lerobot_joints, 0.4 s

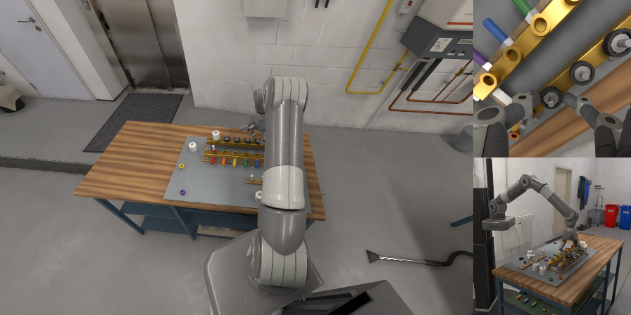R joints 28 52 5 76 -21 60 -54, 665 -276 99, 0 0 -100, 96 28 0, 34, tips 0 -30 176, 30 124 158, 0 27 178, -30 124 158. Torso joints 838. Base. Head -22 51. Camera 11 128 862, 59 -24 -77, -38 -92 0
{"j1.pos": 27.6, "j2.pos": 52.4, "j3.pos": 4.9, "j4.pos": 75.9, "j5.pos": -21.1, "j6.pos": 60.3, "j7.pos": -54.0, "grip.pos": 22, "thumb_x.pos": 0.0, "thumb_y.pos": -30.4, "thumb_z.pos": 175.6, "index_x.pos": 30.3, "index_y.pos": 123.8, "index_z.pos": 157.9, "middle_x.pos": 0.0, "middle_y.pos": 26.6, "middle_z.pos": 177.7, "ring_x.pos": -30.3, "ring_y.pos": 124.0, "ring_z.pos": 157.6, "t1.pos": 837.8, "forward.pos": 0.0, "left.pos": 0.0, "turn_left.pos": 0.0, "pan.pos": -22.4, "tilt.pos": 50.7}

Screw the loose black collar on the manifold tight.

{"j1.pos": 25.0, "j2.pos": 52.3, "j3.pos": 0.7, "j4.pos": 75.9, "j5.pos": -16.9, "j6.pos": 60.3, "j7.pos": -38.6, "grip.pos": 10, "thumb_x.pos": 0.0, "thumb_y.pos": -21.7, "thumb_z.pos": 172.7, "index_x.pos": 30.3, "index_y.pos": 116.0, "index_z.pos": 163.7, "middle_x.pos": 0.0, "middle_y.pos": 12.0, "middle_z.pos": 172.7, "ring_x.pos": -30.3, "ring_y.pos": 117.1, "ring_z.pos": 163.4, "t1.pos": 837.8, "forward.pos": 0.2, "left.pos": 0.0, "turn_left.pos": 0.0, "pan.pos": -22.3, "tilt.pos": 50.7}
